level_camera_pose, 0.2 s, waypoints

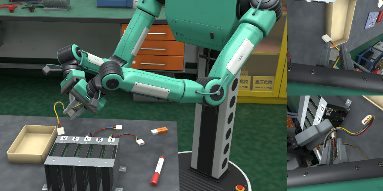R -232 614 1110, 17 64 -75, -55 69 46, 10. L -243 615 1071, -69 72 8, -71 -69 13, 21. Camera 1607, 0 45 89, 100 -1 0
R442654528517564425445569546010 L439654518431572508429431513021

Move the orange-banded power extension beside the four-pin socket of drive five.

R441654526 L439654518431572508429431513000
